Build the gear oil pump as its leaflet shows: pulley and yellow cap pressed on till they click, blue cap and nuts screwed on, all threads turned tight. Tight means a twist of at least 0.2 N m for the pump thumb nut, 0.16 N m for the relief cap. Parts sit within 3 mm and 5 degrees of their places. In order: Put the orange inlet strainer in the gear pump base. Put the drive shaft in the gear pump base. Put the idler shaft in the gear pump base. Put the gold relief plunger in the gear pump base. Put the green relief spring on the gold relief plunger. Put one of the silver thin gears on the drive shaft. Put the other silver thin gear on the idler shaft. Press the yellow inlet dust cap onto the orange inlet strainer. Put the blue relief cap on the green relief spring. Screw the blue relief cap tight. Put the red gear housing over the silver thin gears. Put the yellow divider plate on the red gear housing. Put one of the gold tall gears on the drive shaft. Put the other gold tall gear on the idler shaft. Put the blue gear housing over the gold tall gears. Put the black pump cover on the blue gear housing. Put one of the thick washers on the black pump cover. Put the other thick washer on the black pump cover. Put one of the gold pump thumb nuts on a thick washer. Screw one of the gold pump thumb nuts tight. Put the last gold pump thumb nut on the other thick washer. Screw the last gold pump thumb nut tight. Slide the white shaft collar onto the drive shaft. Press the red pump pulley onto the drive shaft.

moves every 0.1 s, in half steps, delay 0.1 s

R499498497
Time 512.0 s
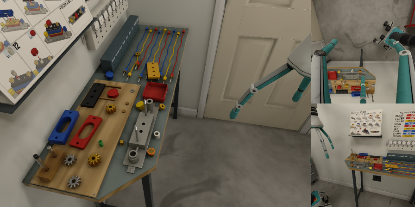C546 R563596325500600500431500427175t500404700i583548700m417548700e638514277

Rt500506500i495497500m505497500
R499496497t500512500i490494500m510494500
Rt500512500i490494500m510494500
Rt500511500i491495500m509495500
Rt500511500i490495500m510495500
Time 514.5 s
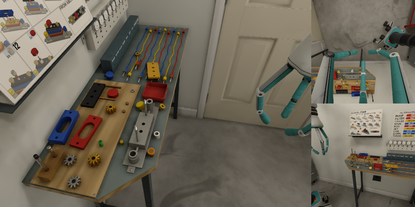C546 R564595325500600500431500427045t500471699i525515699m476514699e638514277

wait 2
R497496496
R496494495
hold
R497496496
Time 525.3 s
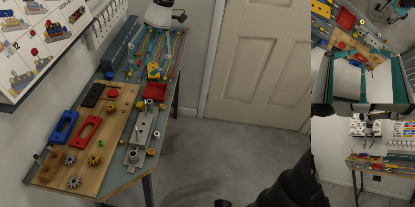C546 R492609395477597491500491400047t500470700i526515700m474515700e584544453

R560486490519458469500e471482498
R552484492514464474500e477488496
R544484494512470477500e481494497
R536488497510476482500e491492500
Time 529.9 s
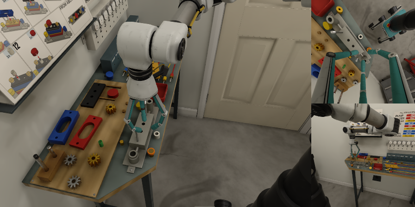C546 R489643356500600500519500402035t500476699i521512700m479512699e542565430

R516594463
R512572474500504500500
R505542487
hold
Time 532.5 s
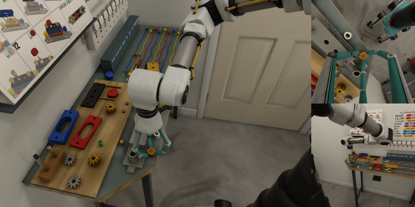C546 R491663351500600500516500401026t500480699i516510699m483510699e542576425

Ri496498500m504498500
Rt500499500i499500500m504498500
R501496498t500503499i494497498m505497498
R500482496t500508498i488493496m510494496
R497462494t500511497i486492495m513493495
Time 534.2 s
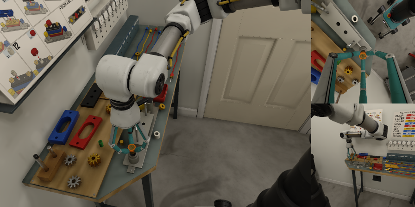C546 R476650346500600500512500401019t500483698i513508699m486508699e532570419

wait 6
R502498496498500499500
R503500499493500496500
R503502499492500493500
R503504499
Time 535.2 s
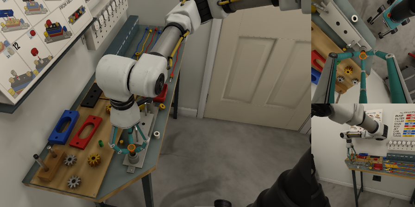C546 R476650346500600499512499401019t500483698i513508699m486508699e532570419

R501506498
R502510496
R502512496
R502512496
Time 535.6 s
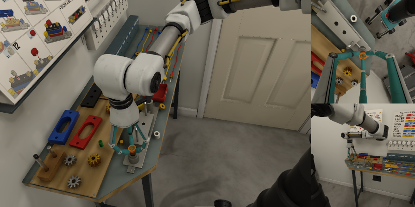C546 R477652346503600496512496401019t500483698i513508699m486508699e533571419

R501512498
R501512498
R501512498
R502512496
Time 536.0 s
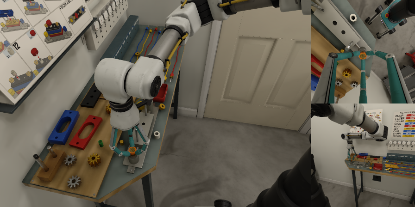C546 R477654346503600496512496401019t500483698i513508699m486508699e533572419

R502512496
R502512496
R501510498
hold
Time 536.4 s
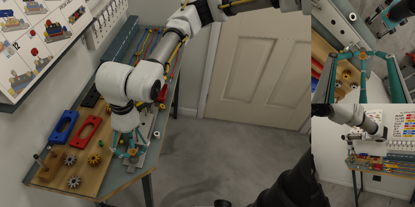C546 R477656346503600496512496401019t500483698i513508699m486508699e533573418

hold
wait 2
Rm514492495
Rt500505499i492496498m507496498
R504498497t500499500i500500501m501500500
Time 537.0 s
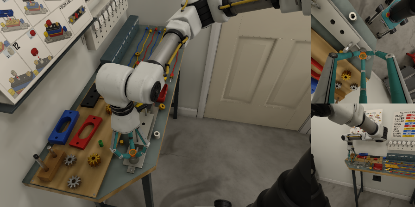C546 R477657346503600496512496401019t500483698i513508699m486508699e533573418

R497490496i501500500m499500500
R490478492504498502500t500498500i501500500m499501500
R467466485506494506500t500498500i501501499m498501500
R439464474513490509500t500498500i502501499m498501500
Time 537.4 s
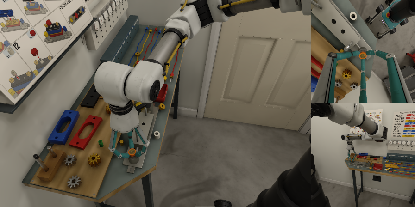C546 R475654345502600497513497401025t500480699i517509700m485509699e531572417

R409468466520486513500t500498500
R390478460524484515500t500499500i502501500m498501500e426474414
R379484459525482516500i503502500m498501500e426472402
R376492460525482516500m498501500
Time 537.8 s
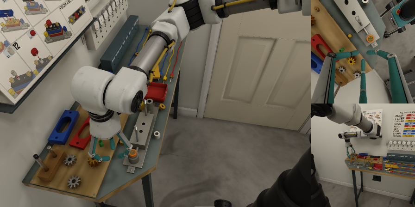C546 R457650340494599509522510403029t500478699i518511699m482510699e520568403

R374498463525482516500t500499501
R372506467524484515500
R377510471522486514500
R381514476521486511500m499500500
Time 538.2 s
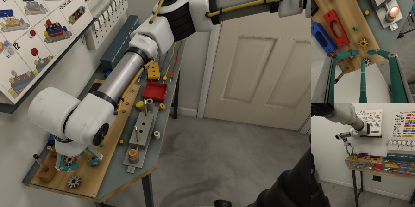C546 R437651335486597521529524407032t500477700i520512699m481511699e512566388

R398512483518488510500
R419510490511492508500
R447506496506496506500
R473504499503498504500
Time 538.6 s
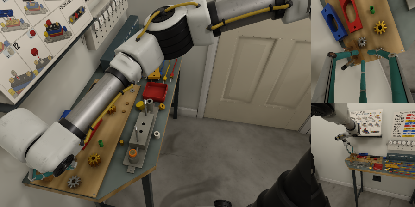C546 R419653333480594529533534412033t500477700i520512699m480511699e507565365

hold
R501498498
hold
hold
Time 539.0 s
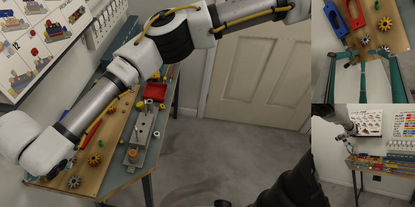C546 R417653333479593529534535412033t500477700i520512699m480511699e507565364

hold
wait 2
R487500500
R472502501
R461504501
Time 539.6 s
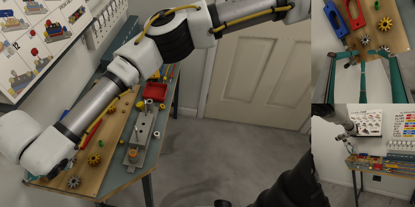C546 R416653334479593529533535412033t500477700i520512699m480511699e506565361

R461504501
R471502503
R481500501501500503500
hold
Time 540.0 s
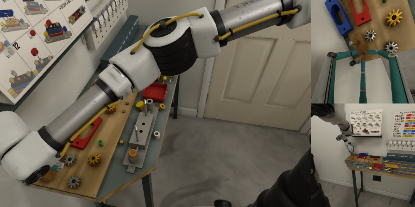C546 R410655334479594529534534412033t500477700i520512699m480511699e507565350

hold
R503496499
hold
hold
hold
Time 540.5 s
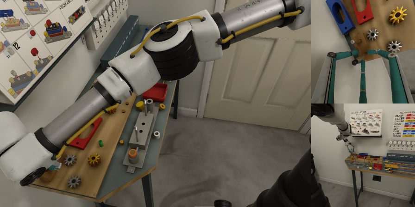C546 R408655334478593529533535412033t500477700i520512699m480511699e507565349

hold
hold
R504498500
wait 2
Rt500505500i496498500m504498500
R505498498
Rt500506500m504498500
